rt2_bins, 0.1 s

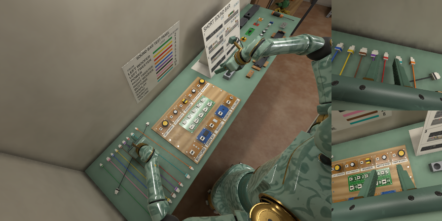R 622 -159 285, 55 9 -83, 17 -99 0, 44. L 728 406 43, 83 14 -54, 16 -99 0, 29. Base. Camera 357 392 869, 40 -28 -87, -66 -75 -6

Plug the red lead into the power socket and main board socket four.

0 128 128 128 128 128 128 154 128 128 127 128 128 128 214 128 128 128
